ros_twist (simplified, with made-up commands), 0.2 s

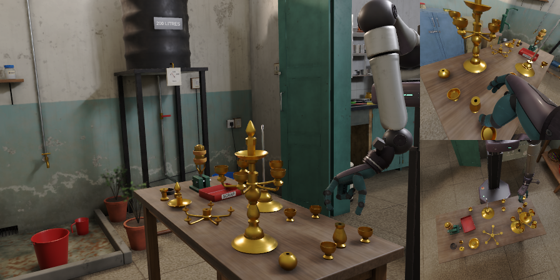R 508 202 98, 35 24 -91, 57 -82 0, 61, tips 15 9 124, 24 85 125, 6 85 125, -10 40 66, -21 40 60. Base. Camera 1190 1016 462, -34 -93 -15, -94 35 -5

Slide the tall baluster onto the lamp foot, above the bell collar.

twist: {linear: {x: 0.008, y: 0.007, z: -0.019}, angular: {x: 0.00, y: 0.00, z: 0.00}}
gripper: {position: 0.061}
thumb: {thumb_x: 0.000, thumb_y: 0.000, thumb_z: 0.000}
index: {index_x: 0.000, index_y: 0.000, index_z: 0.000}
middle: {middle_x: 0.000, middle_y: 0.000, middle_z: 0.000}
ring: {ring_x: 0.000, ring_y: 0.000, ring_z: 0.000}
little: {little_x: 0.000, little_y: 0.000, little_z: 0.000}
cmd_vel: {linear: {x: 0.000, y: 0.000}, angular: {z: 0.00}}
